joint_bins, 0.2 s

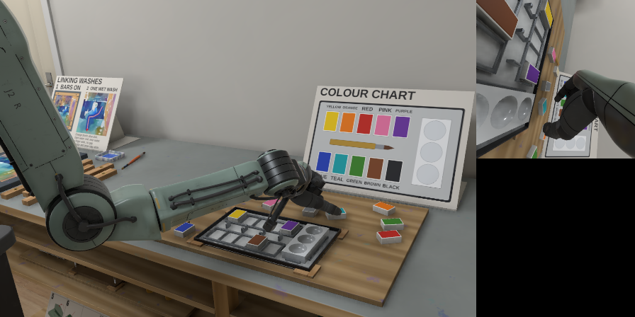R joints 55 7 87 47 -51 -121, 526 -431 890, 42 -67 -60, 85 52 1, 36, tips 19 18 148, 20 94 150, 8 52 90, -13 49 79. Torso joints 738. Camera -428 -471 1348, 91 23 -33, 21 -97 -8

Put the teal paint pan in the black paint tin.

111 131 123 95 159 170 79 128 128 128 128 128 128 128 128 128 128 128 128 128
